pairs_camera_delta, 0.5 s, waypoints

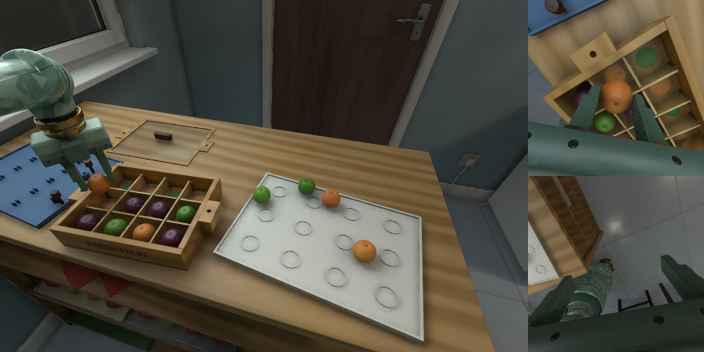R 530 34 196, 0 75 66, 90 29 -33, 110. L -350 8 535, 1 75 66, 83 -37 41, 40. Base. Head 26 41. Camera 458, 0 -75 -66

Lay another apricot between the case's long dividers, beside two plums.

R: position x=+0 y=+0 z=+0 rotation rx=+0.1 ry=+0.0 rz=+0.0 | L: position x=+0 y=+30 z=+24 rotation rx=+0.3 ry=+0.0 rz=+0.0 grip=-1 | base forward=+0 left=+0 turn_left=+0.0
